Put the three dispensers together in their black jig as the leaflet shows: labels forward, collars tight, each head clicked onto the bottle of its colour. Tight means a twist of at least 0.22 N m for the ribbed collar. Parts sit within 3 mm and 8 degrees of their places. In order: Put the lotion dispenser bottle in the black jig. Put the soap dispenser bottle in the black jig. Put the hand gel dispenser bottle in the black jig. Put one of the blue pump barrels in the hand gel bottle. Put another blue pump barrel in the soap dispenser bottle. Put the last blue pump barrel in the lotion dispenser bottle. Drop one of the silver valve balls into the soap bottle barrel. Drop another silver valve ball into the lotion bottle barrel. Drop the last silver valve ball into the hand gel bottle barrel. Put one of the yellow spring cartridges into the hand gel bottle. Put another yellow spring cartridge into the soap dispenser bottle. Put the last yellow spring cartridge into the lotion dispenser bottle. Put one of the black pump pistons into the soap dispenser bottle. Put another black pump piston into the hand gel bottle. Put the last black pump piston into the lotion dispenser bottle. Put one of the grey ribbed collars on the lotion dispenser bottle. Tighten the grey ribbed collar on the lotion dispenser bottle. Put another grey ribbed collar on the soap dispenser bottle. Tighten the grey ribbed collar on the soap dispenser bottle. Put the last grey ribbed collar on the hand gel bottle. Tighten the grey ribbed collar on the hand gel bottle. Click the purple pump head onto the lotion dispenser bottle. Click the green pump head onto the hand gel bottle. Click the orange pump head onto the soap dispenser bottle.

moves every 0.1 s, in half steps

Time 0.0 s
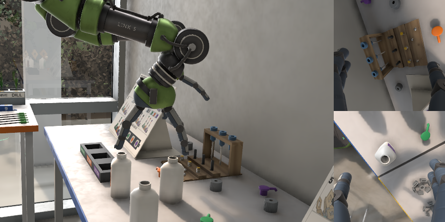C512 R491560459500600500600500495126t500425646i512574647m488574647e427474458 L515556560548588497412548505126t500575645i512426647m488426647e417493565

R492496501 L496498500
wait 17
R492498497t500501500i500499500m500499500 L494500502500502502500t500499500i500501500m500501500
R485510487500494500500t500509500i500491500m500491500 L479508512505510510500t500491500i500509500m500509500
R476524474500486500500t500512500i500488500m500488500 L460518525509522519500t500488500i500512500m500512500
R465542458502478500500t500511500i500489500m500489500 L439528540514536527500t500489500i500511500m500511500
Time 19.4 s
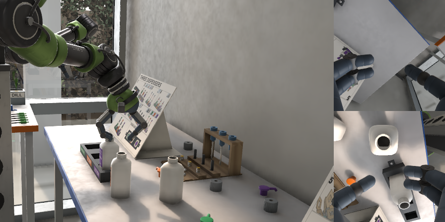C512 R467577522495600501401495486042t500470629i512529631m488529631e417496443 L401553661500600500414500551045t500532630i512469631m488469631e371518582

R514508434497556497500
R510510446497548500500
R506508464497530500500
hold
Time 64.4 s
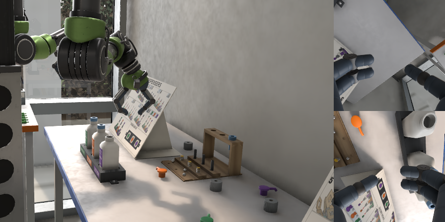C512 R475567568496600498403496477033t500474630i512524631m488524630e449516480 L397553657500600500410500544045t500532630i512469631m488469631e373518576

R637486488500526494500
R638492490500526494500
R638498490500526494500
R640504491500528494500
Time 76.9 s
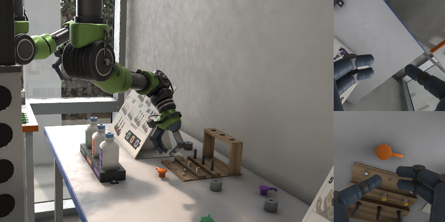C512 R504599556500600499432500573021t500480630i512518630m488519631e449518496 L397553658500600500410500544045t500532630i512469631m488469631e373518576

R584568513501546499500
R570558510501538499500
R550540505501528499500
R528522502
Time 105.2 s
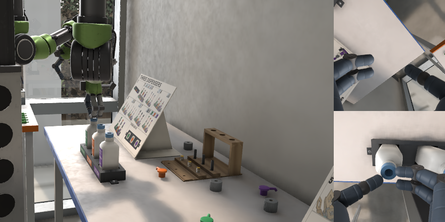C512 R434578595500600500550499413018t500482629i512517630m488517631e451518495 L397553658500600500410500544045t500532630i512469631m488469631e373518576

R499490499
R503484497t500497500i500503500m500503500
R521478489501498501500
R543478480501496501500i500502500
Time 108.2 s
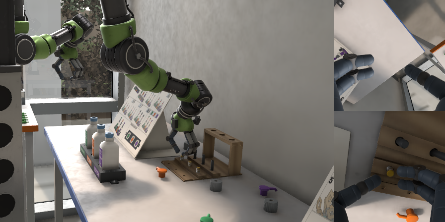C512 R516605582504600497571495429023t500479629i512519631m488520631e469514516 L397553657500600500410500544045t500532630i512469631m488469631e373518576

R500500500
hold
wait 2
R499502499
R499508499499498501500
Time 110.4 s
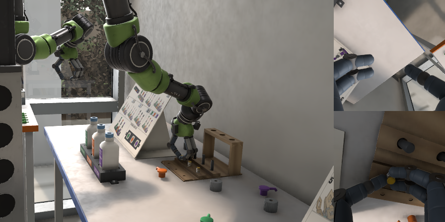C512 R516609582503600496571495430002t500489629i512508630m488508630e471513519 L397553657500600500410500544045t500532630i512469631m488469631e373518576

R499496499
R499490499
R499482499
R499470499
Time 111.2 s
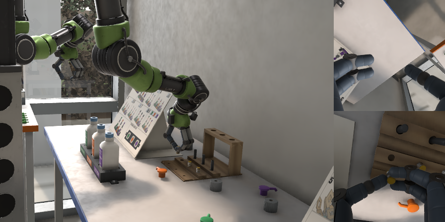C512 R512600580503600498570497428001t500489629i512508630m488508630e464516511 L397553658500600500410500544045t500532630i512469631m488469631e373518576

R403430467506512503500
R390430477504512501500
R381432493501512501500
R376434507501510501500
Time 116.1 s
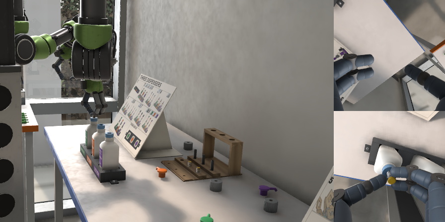C512 R435576596506600494570492429007t500486629i512511631m488510631e450518501 L397553658500600500410500544045t500532630i512469631m488469631e373518576

R500478497t500493500i500511500m500512500
R501472496t500494500i500508500m500509500
R519474488500500503500m500506500
R542482479502500504500
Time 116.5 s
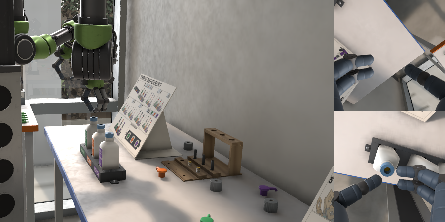C512 R437572596505600495570492429022t500480629i512519631m488520631e450518500 L397553658500600500410500544045t500532630i512469631m488469631e373518576

R570492466503500506500
R591504459504500507500
R607514452504502507500
R614522448504502504500
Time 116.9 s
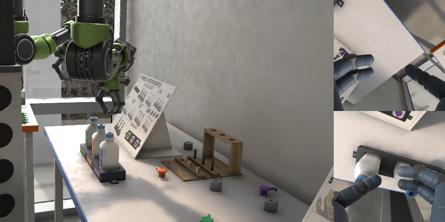C512 R450573590501600497570497429023t500480629i512519631m488520631e450518494 L397553658500600500410500544045t500532630i512469631m488469631e373518576

R620528448503502503500
R620534448504502501500
R623540450
R623544450503502500500
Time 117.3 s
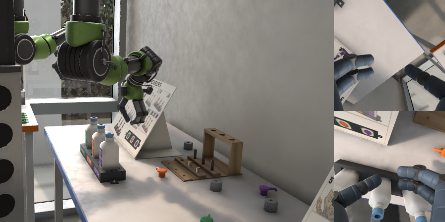C512 R473579581499600500569500428023t500480629i512519631m488520631e447518491 L397553657500600500410500544045t500532630i512469631m488469631e373518576

R622548455
R622552458
R622556463500500497500
R622558466498498496500
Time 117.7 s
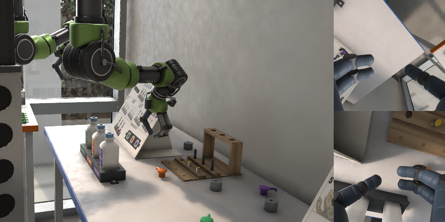C512 R491587575499600500569501427023t500480629i512519631m488520631e449518497 L397553658500600500410500544045t500532630i512469631m488469631e373518576

R618558470497498494500
R612558473497496494500
R602556475494496495500
R590552480494496495500
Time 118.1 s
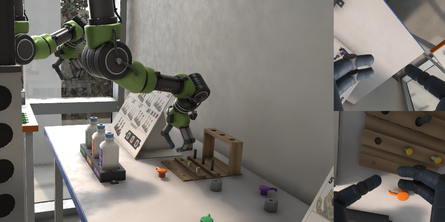C512 R512598570501600498570498429023t500480629i512519631m488520631e458517505 L397553657500600500410500544045t500532630i512469631m488469631e373518576

R573546483494498495500
R556538487497498494500
R534524490
hold
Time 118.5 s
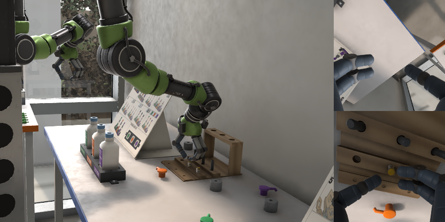C512 R522605568503600497571495430023t500480629i512519631m488520631e467516510 L397553657500600500410500544045t500532630i512469631m488469631e373518576

R504502498499500499500
hold
R499498499
hold
R499502499
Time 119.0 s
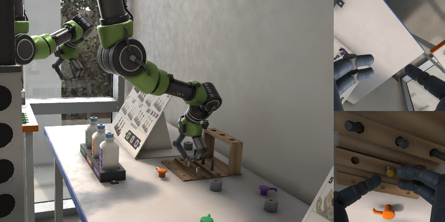C512 R522605568504600496571495430023t500480629i512519631m488520631e467516511 L397553657500600500410500544045t500532630i512469631m488469631e373518576

R500506500501502499500
R500512500
R500516500
R499518499
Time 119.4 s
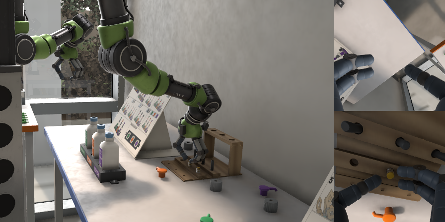C512 R522606568504600496570495429023t500480629i512519631m488520631e468515511 L397553657500600500410500544045t500532630i512469631m488469631e373518576

R499516499
R500512500t500505500i500495500m500495500
R499508499
Ri500495500m500495500
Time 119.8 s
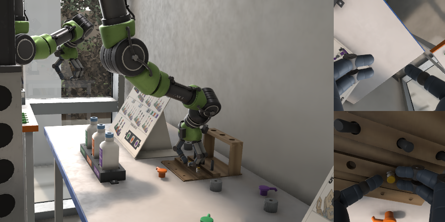C512 R522609568504600496570495429017t500483629i512516631m488517631e469515512 L397553657500600500410500544045t500532630i512469631m488469631e373518576

Rt500505500i500495500m500495500
Ri500495500m500495500
Rt500505500i500495500m500495500
Rt500505500i500495500m500495500
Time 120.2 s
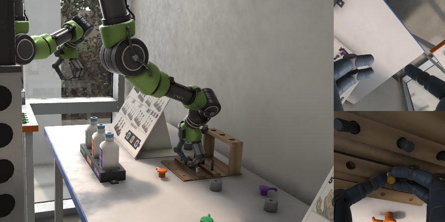C512 R522609568504600497570495429006t500488629i512511631m488511631e469515512 L397553657500600500410500544045t500532630i512469631m488469631e373518576

Rt500505500i500495500m500495500
Rt500499500i500500499m500495500
Rt500501499i500499499m500499499
Rt500503498i500497498m500499498
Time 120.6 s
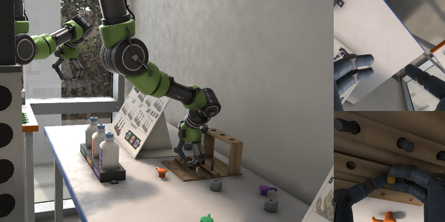C512 R522609568504600497570495429002t500489630i512509631m488508631e469515512 L397553657500600500410500544045t500532630i512469631m488469631e373518576

Ri500498499
hold
R500494500t500502499
R500486500
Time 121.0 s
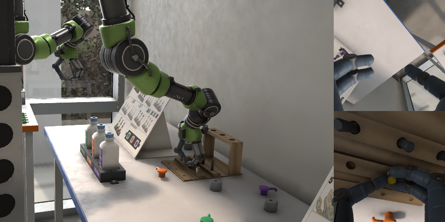C512 R522609568504600497570495429001t500490629i512509631m488509630e469515512 L397553657500600500410500544045t500532630i512469631m488469631e373518576

R499476499i500498499
R496464499
R480456498501500501500
R462448500503500503500
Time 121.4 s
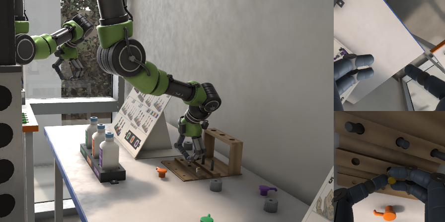C512 R521604568504600497570495429001t500490629i512509631m488509630e466516510 L397553657500600500410500544045t500532630i512469631m488469631e373518576

R438444502
R419440504503502506500t500503498m500498499
R403438505i500497499
R393436504503502506500
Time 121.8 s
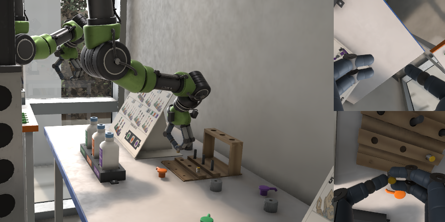C512 R509594569502600498570497429001t500491629i512509631m488509630e456518503 L397553657500600500410500544045t500532630i512469631m488469631e373518576

R384434504
R378436504
R376438504
R373440504
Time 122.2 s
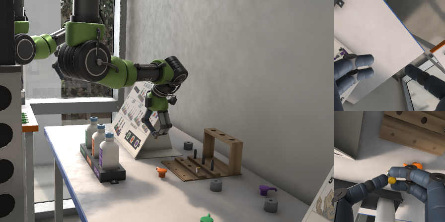C512 R489583570501600499570499428001t500491629i512509631m488509630e445518493 L397553657500600500410500544045t500532630i512469631m488469631e373518576

R373444504499500501500
R374448503497500500500
R377452503496500499500
R381458501
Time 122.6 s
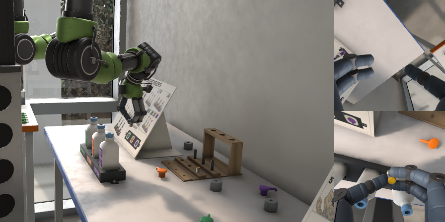C512 R468574571502600497570497428001t500491629i512509631m488509630e443516482 L397553657500600500410500544045t500532630i512469631m488469631e373518576

R390466501496498499500
R401476501496498499500
R417486501494498497500
R434496501
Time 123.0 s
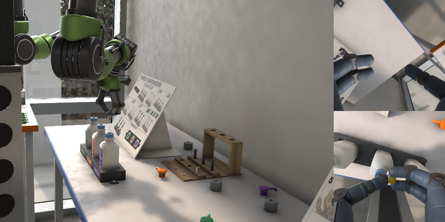C512 R451570571504600494570493429001t500491629i512509631m488509630e447515477 L397553657500600500410500544045t500532630i512469631m488469631e373518576

R459508500497498500500
R480516498
R493514499500500500500
R497508497
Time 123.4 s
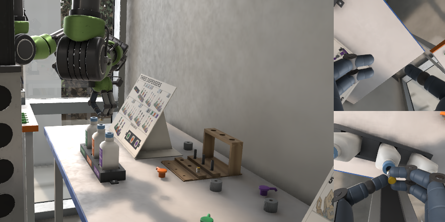C512 R446571571504600493571492430001t500491629i512509631m488509630e449515477 L397553658500600500410500544045t500532630i512469631m488469631e373518576

hold
hold
hold
R499502499
R497506497499500499500
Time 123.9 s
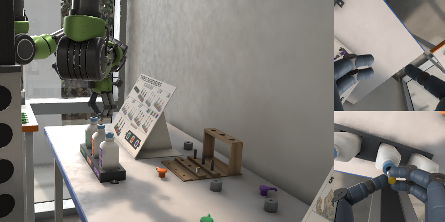C512 R445572571504600493571492430001t500491629i512509631m488509630e449515477 L397553657500600500410500544045t500532630i512469631m488469631e373518576

R497512497
R499514499
R499514499
R499512499
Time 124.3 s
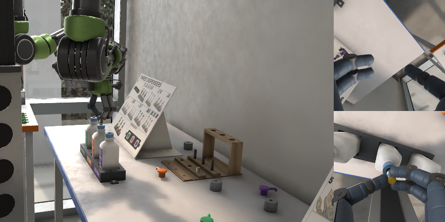C512 R445574571505600492571491430001t500491629i512509631m488509630e449515477 L397553657500600500410500544045t500532630i512469631m488469631e373518576

R499512499
R499510499
R499510499
R499510499
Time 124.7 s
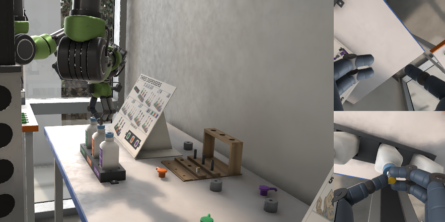C512 R445576571505600492571491430001t500491629i512509631m488509630e449515477 L397553657500600500410500544045t500532630i512469631m488469631e373518576

hold
hold
hold
hold
Rt500501500i500498499m500499500
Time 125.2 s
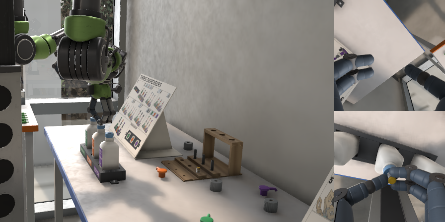C512 R445577571505600492571491430001t500491629i512509631m488509630e449515477 L397553658500600500410500544045t500532630i512469631m488469631e373518576

R500498497t500499500i500499500m500499500
Rt500498500i500502500m500502500
R500496497t500497500i500503500m500503500
R499494499t500497500i500505500m500505500
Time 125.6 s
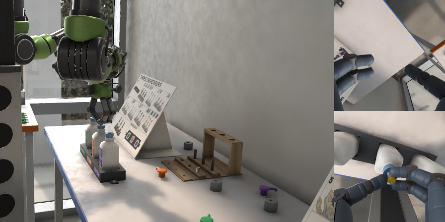C512 R445577571505600492571491430004t500488629i512510631m488510631e449515477 L397553658500600500410500544045t500532630i512469631m488469631e373518576

R499488499t500493500i500509500m500509500
R499478499t500492500i500509500m500509500
R501470499i500506500m500506500
R515474495501500501500
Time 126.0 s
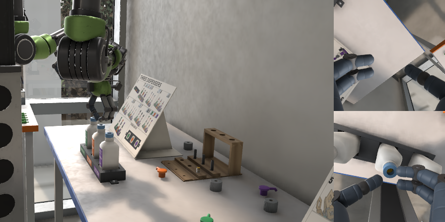C512 R445574571505600492571491430021t500481629i512519631m488519631e449515477 L397553658500600500410500544045t500532630i512469631m488469631e373518576

R535484492503500503500
R558498488506500503500
R572508485507502504500
R589520481507502504500
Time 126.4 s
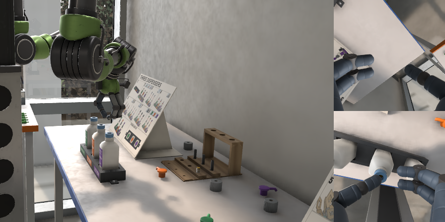C512 R453573570503600495571494429023t500479629i512520631m488520631e445515476 L397553657500600500410500544045t500532630i512469631m488469631e373518576

R600528478506502503500
R610534476504502501500
R617540475504500501500
R621544473
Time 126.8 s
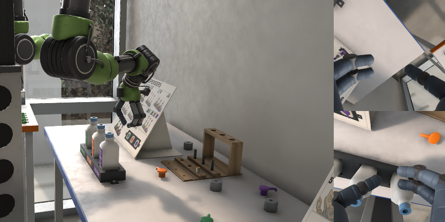C512 R471578566500600498570498428023t500479629i512520631m488520631e440516481 L397553657500600500410500544045t500532630i512469631m488469631e373518576

R625548474503500500500
R625552472
R625552472
R623552470
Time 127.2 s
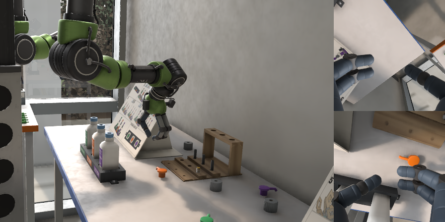C512 R492587562499600500570500428023t500479629i512520631m488520631e443517491 L397553658500600500410500544045t500532630i512469631m488469631e373518576

R622552472498498496500
R616552472
R609550474497498494500
R598548474
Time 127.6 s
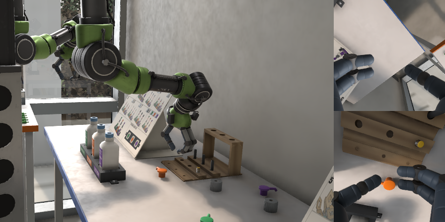C512 R513596558501600500570499429023t500479629i512520631m488520631e454518501 L397553657500600500410500544045t500532630i512469631m488469631e373518576

R587544474496498496500
R569540479496498496500
R553534484496500496500
R532522489
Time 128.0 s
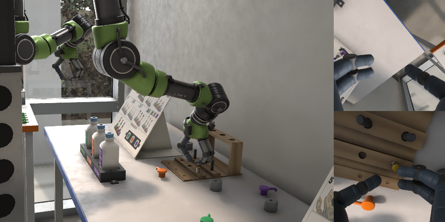C512 R526603554503600497571496430023t500479629i512520631m488520631e465516506 L397553657500600500410500544045t500532630i512469631m488469631e373518576

R515510495497500497500
hold
R499500499
hold
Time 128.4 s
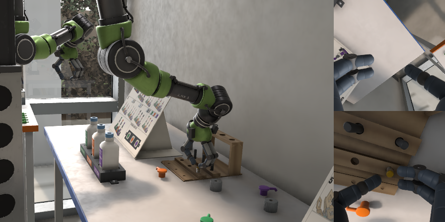C512 R528605554503600496571495430023t500479629i512520631m488520631e467516507 L397553657500600500410500544045t500532630i512469631m488469631e373518576

hold
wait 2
R499498501
hold
hold
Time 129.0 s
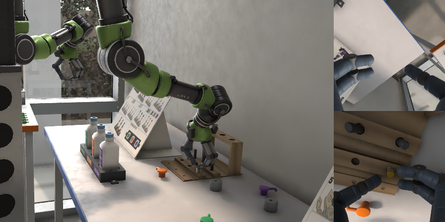C512 R528605554504600496571495430023t500479629i512520631m488520631e467516507 L397553657500600500410500544045t500532630i512469631m488469631e373518576

R499500499
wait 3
R499502499503500500500
R499506499
R499512499
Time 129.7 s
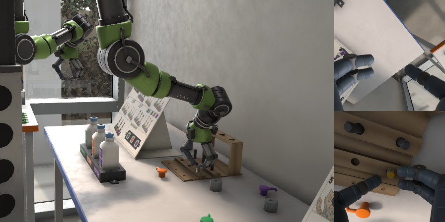C512 R528606554504600497571495430023t500479629i512520631m488520631e467516507 L397553657500600500410500544045t500532630i512469631m488469631e373518576

R500516497
R500518497
R500516500t500504500i500495500m500496500
R500510500t500505500m500495500
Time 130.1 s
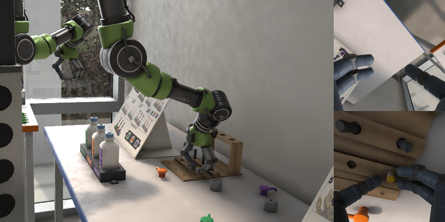C512 R528609554504600497571495430019t500481629i512518631m488518631e468516508 L397553657500600500410500544045t500532630i512469631m488469631e373518576

R499506499i500495500m500495500
R499502499t500505501i500494500m500495500
Rt500505501i500494500m500495500
Rt500505500i500494500m500495500
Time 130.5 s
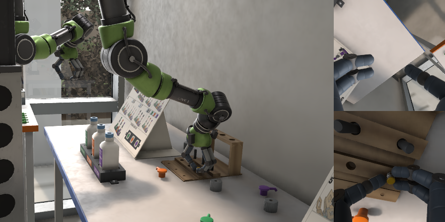C512 R528609554504600497571495430007t500487630i512511631m488512631e469516508 L397553657500600500410500544045t500532630i512469631m488469631e373518576

Rt500506500i500494500m500495500
Rt500506500i500494500m500495500
Rt500500499i500499499m500495499
Rt500502498i500498498m500499499
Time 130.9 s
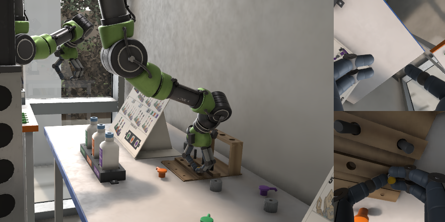C512 R528609554504600497571495430002t500489630i512508632m488508631e469516508 L397553657500600500410500544045t500532630i512469631m488469631e373518576

Rt500504497i500497498m500498498
Ri500497498
hold
R499496499
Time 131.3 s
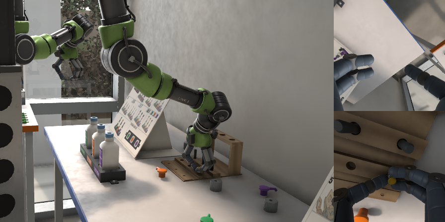C512 R528609554504600497571495430000t500491630i512507631m488509631e469516508 L397553657500600500410500544045t500532630i512469631m488469631e373518576

R499492499
R499482499
R499470499
R490460499
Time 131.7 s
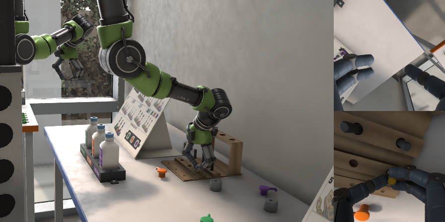C512 R528606554504600497571495430000t500491630i512507631m488509631e468516507 L397553657500600500410500544045t500532630i512469631m488469631e373518576

R473452497501502501500
R450448495503502503500
R432444494503502503500
R416440493503502503500
